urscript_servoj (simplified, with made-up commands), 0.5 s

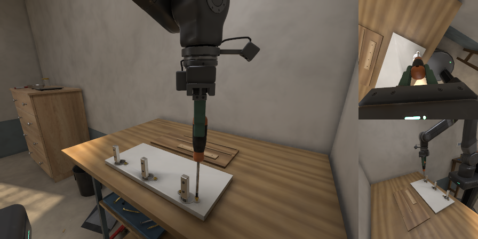R joints 4 25 93 0 61 41, 486 -98 1007, 0 0 -100, -70 -71 0, 31. Torso joints 455. Base. Camera 248 -323 1120, 61 74 -28, 77 -64 -1
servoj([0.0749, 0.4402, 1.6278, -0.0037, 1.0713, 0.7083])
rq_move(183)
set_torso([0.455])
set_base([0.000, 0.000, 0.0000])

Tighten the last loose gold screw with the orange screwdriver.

servoj([0.0770, 0.4407, 1.6308, 0.0036, 1.0727, 1.9103])
rq_move(203)
set_base([0.000, 0.000, 0.0001])
